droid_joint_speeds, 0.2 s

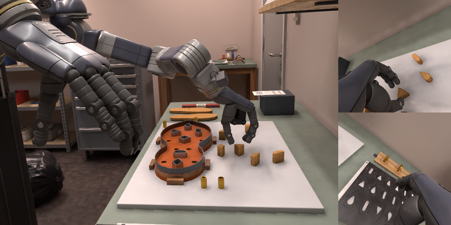R joints 85 69 -48 103 71 -97 2, 418 -443 215, 0 0 -100, 100 0 0, 96, tips 15 -12 123, 21 106 124, 4 106 125, -13 107 122, -28 104 102. L joints 4 71 -77 69 31 -94 86, 597 18 57, 0 0 -100, -88 -47 0, 28, tips 15 -25 124, 24 -68 125, 6 -68 125, -10 -40 66, -21 -39 60. Torso joints 572. Base. Camera 593 -780 331, -20 95 -24, 98 20 -6

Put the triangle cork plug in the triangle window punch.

[0.00, 0.00, 0.00, 0.00, 0.00, 0.00, 0.00, 0.00, 0.000, 0.000, 0.000, 0.000, 0.000, 0.000, 0.000, 0.000, 0.000, 0.000, 0.000, 0.000, 0.000, 0.000, 0.000, -0.01, 0.00, 0.00, -0.02, 0.00, 0.01, 0.00, 0.71, 0.000, 0.000, 0.000, 0.000, 0.000, 0.000, 0.000, 0.000, 0.000, 0.000, 0.000, 0.000, 0.000, 0.000, 0.000, 0.000, 0.000, 0.000, 0.00]
